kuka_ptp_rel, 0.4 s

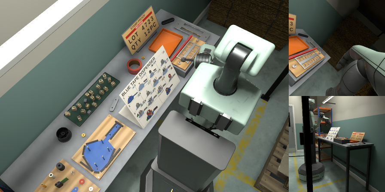R joints -34 5 143 -19 -100 10, 484 201 1143, 23 0 -97, 95 19 23, 45, tips 20 10 149, 20 97 150, 8 52 89, -13 49 80. Torso joints 758. Base. Camera -426 -34 2296, 40 29 -87, 55 -84 -2

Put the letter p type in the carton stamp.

PTP_REL {A1 -18.56, A2 -3.54, A3 0.18, A4 -11.51, A5 3.04, A6 7.94}
GRIP(24.1)
SET_thumb({thumb_x 0.0, thumb_y 12.7, thumb_z 0.0})
SET_index({index_x 0.0, index_y -8.4, index_z 0.0})
